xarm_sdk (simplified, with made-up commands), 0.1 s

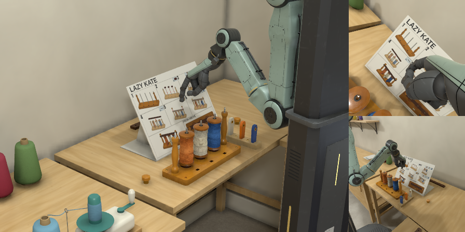R 427 40 220, -12 -7 -99, 91 40 -13, 0, tips 41 93 114, 37 132 145, 7 48 77, -14 45 71. Base. Camera -1122 1341 1013, 73 -56 -39, -60 -80 1
arm.set_servo_cartesian([426.9, 40.2, 220.1, -172.3, 0.9, 114.0])
arm.set_gripper_position(0)
arm.move_thumb(41.3, 93.2, 113.8)
arm.move_index(36.7, 131.5, 145.0)
arm.move_middle(6.6, 48.0, 77.0)
arm.move_ring(-13.5, 45.3, 70.6)
base.move(0.0, 0.0, 0.0)

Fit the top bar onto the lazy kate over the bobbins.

arm.set_servo_cartesian([425.0, 40.1, 221.0, -172.4, 0.9, 114.0])
arm.move_thumb(41.3, 93.1, 113.8)
arm.move_index(36.6, 131.3, 145.1)
arm.move_middle(6.6, 47.3, 77.4)
arm.move_ring(-13.6, 45.2, 70.4)
base.move(38.6, 0.0, 0.0)
